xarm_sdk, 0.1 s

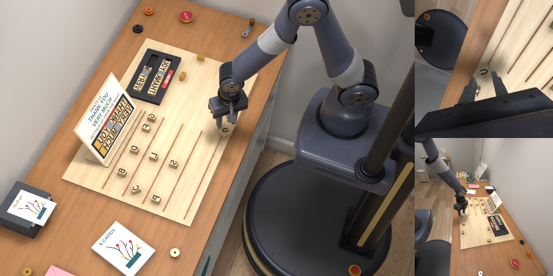R 394 127 73, 1 0 -100, 73 68 1, 36. Base. Camera 114 1169 1617, 17 -52 -84, -93 -36 4
arm.set_servo_cartesian([393.7, 127.4, 73.0, 179.7, 0.2, 133.2])
arm.set_gripper_position(281)
base.move(0.0, 0.0, 0.0)

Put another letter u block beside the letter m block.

arm.set_servo_cartesian([394.6, 128.1, 62.6, 179.7, 0.2, 133.2])
